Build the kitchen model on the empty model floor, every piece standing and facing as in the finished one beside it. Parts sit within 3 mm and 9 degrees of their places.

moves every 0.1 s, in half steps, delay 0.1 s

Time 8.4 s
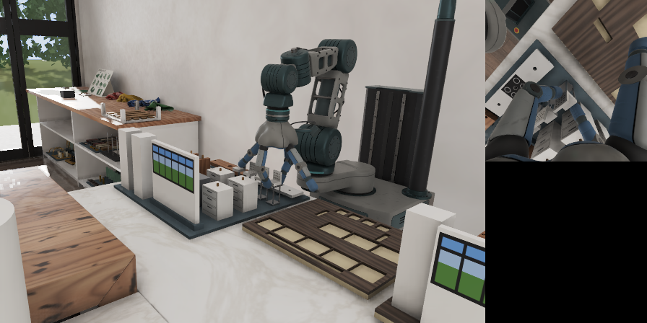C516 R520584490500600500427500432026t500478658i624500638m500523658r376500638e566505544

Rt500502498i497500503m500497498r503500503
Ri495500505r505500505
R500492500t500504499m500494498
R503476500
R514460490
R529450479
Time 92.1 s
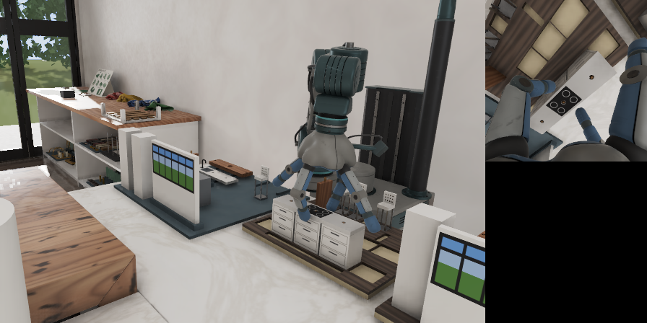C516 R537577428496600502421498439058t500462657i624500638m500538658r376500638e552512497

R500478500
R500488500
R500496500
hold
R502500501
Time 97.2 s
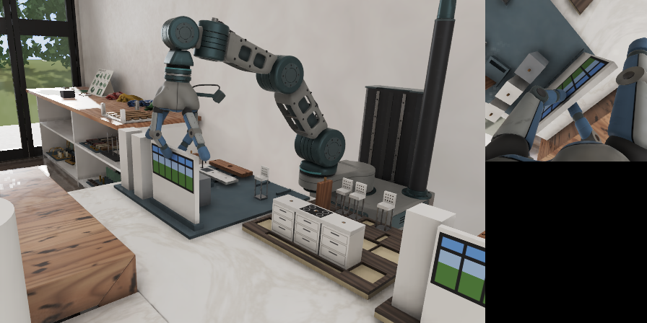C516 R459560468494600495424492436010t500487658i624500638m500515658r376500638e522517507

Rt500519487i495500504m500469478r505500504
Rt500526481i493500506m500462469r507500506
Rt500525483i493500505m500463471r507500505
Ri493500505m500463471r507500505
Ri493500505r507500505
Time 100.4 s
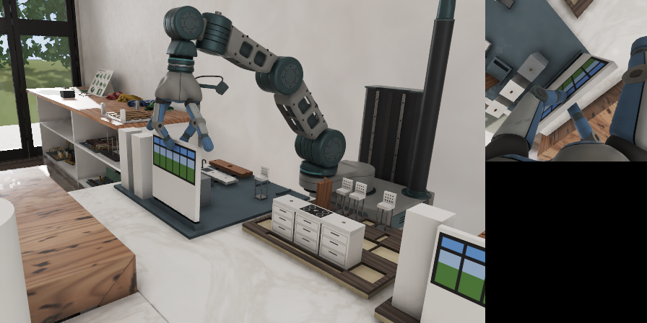C516 R460555467493600495424491436005t500488657i626500636m500513657r375500637e522517506

R592482445494500505500
R594492439496500502500
R594502436497500498500
R595504438
R594508439498500496500
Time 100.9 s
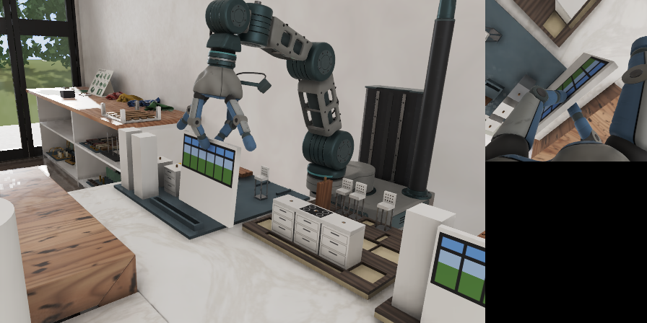C516 R484551452489599490424485437005t500488657i626500636m500513657r375500637e542508505

R595508435
R594506436497498498500
R594502439497498498500
R586500448501500496500e550504460
R577498454506500495500e556510442
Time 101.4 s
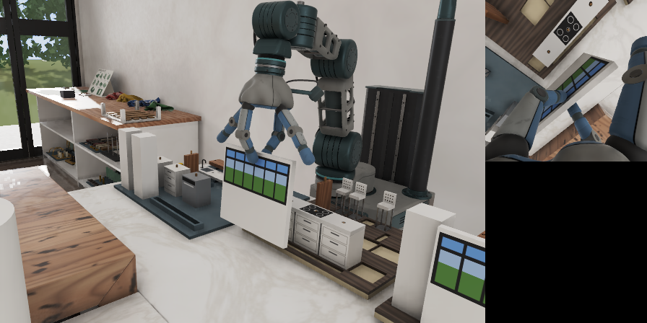C516 R509553435491599487424485436005t500488657i626500636m500513657r375500637e555506501

R572500453509500494500e545514443
R563502463512500496500e529518449
R548506473510500497500
R535512481
R522512489501500498500
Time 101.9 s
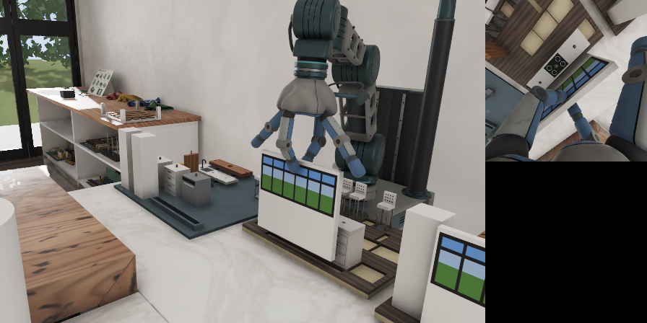C516 R527554425495600495424493436005t500488657i626500636m500513657r375500637e565510487

R508506499
hold
hold
hold
hold
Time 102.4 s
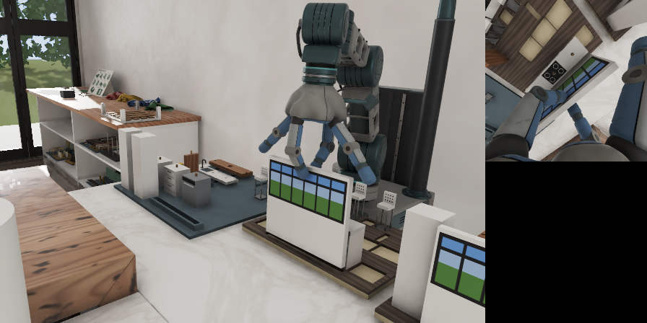C516 R530556423496600496423494436005t500488657i626500636m500513657r375500637e567510487

hold
hold
hold
hold
hold
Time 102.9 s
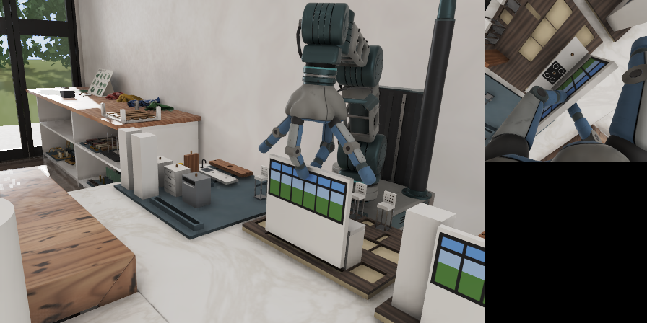C516 R530556423496600496423494436005t500488657i626500636m500513657r375500637e567510487

hold
R500500500
hold
hold
R499498502
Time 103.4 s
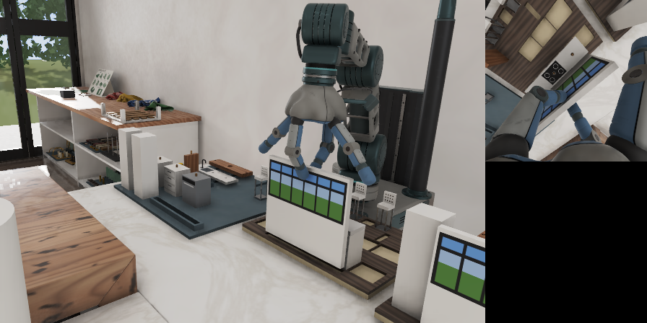C516 R530556423496600496423494436005t500488657i626500636m500513657r375500637e567510487

hold
hold
R502500501
R502504501
R502504501
hold
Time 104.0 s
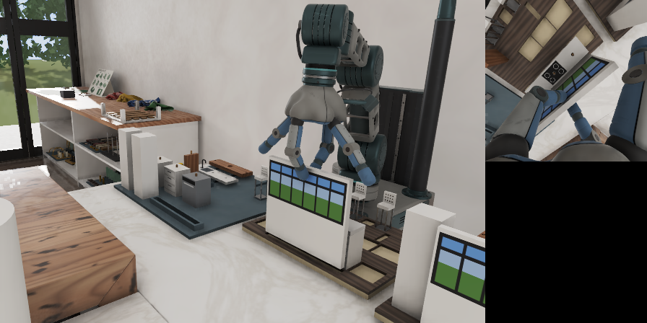C516 R530556424496600496424494436005t500488657i626500636m500513657r375500637e567509487

R499500502
R499502502
hold
R502502501
R502504501
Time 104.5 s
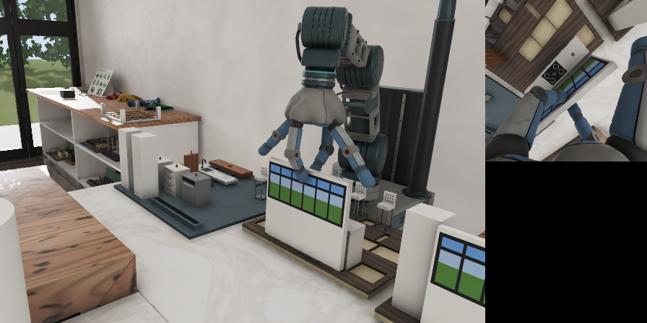C516 R529557424496600496423494436005t500488657i626500636m500513657r375500637e567509487

R502508501
R500508500
R500504500
hold
R499500502
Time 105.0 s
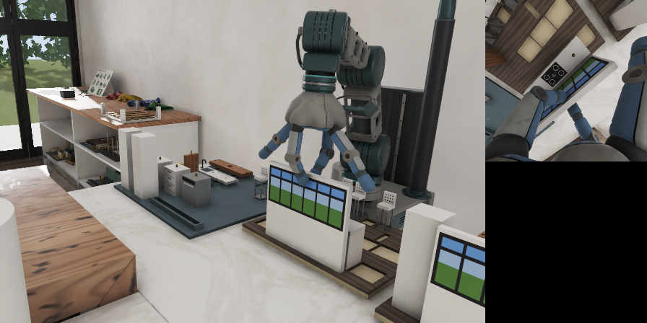C516 R530559424496600496424494436005t500488657i626500636m500513657r375500637e568510487

hold
hold
Rt500519489i500500501m500469478
Rt500507496m500487493
Rt500499500m500501500
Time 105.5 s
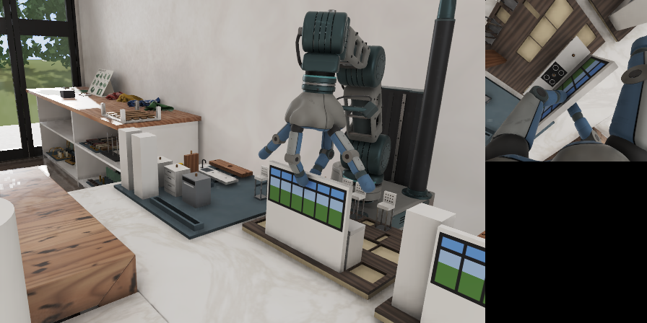C516 R530559424496600496424494436006t500488657i626500636m500513657r375500637e568510487

Rt500497500m500503500
Rt500496500i501500499m500505500
Rt500494500i499500500m500506500
Ri499500501m500504500r501500501
hold
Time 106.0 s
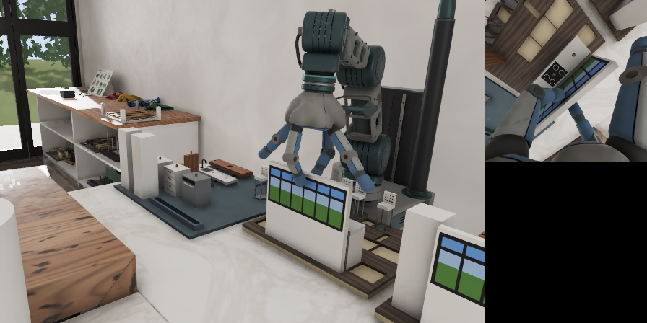C516 R530559424496600496423494436018t500482657i626500636m500519657r375500637e568510487

Ri499500501
hold
hold
hold
hold
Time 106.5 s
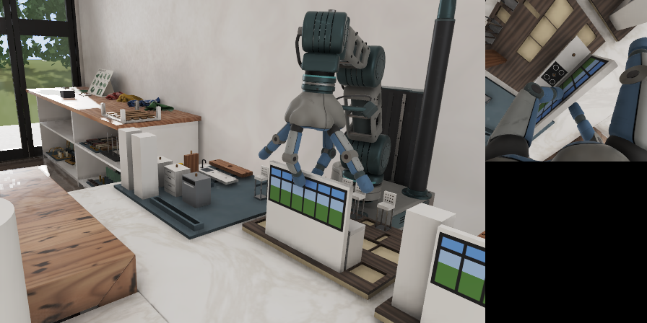C516 R530559424496600496423494436021t500480657i624500638m500520657r376500638e568510487

R494488508500496500500t500489500m500511500
R485476518500494500500t500481500m500519500
R462470540498486503500m500517500
R445472557494478505500
R436478570491472506500
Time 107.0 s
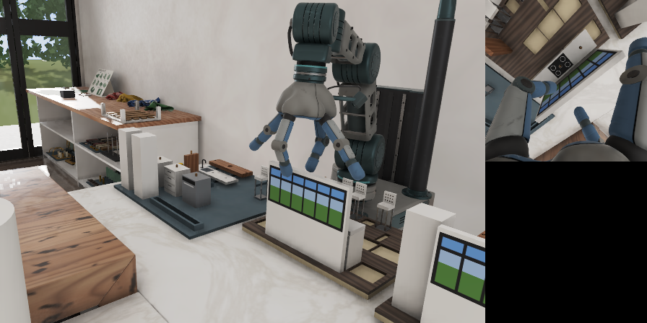C516 R524554429494600494429492430054t500463657i624500638m500536657r376500638e566508490

R430482575491468509500e457480592
R427488576496466509500e455488581
R431492574501466508500e460494560
R436494567505464506500e464498543
R437496566507464505500e466498537
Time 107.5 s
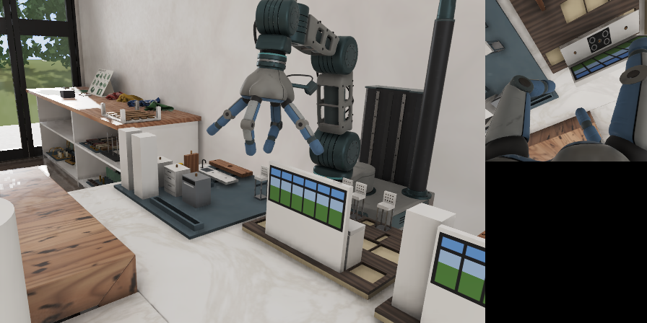C516 R506551448490599488454485413058t500461657i624500638m500538657r376500638e557504510

R436498563505466506500e465500532
R437500561505466506500e467502526
R437502558507464505500e467502523
R436504555507464505500e465502519
R436506555505464506500e462504515
